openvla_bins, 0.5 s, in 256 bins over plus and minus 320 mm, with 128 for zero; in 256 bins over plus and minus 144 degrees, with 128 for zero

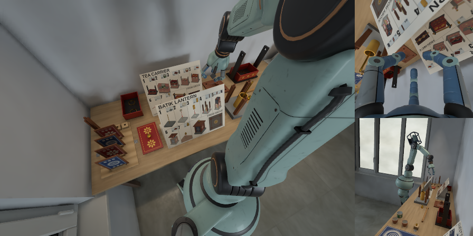R 176 -221 624, 0 27 96, -63 -75 20, 44, tips 0 -30 147, 26 15 147, -26 15 147. Base. Head -32 57. Camera 1550, 0 -54 -84

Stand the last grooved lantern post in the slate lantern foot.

74 138 119 128 120 116 79 128 128 128 128 128 128 128 128 128 128 128 128 128 128
